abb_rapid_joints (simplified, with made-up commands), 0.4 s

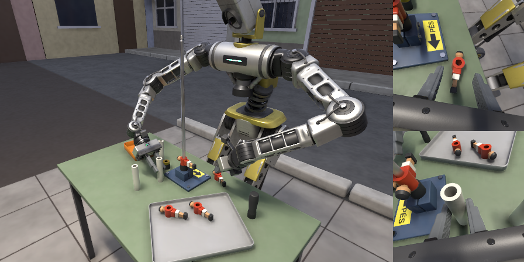R joints 50 43 -84 76 -48 45 -95, 439 -97 682, 0 82 -57, 100 0 0, 26. L joints 63 55 -106 109 -67 42 -85, 277 107 701, -28 -64 -71, -92 40 0, 51. Torso joints 336. Base. Camera 913 600 1224, -64 -65 -41, -71 70 1
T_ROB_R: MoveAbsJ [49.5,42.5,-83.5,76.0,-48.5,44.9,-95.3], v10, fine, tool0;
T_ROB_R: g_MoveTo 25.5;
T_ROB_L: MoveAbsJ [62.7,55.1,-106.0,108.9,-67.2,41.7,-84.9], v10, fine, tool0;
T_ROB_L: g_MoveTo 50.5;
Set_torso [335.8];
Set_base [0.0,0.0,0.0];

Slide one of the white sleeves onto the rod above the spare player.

T_ROB_R: MoveAbsJ [50.9,43.9,-83.9,78.6,-49.1,44.6,-93.1], v30, fine, tool0;
T_ROB_R: g_MoveTo 17.5;
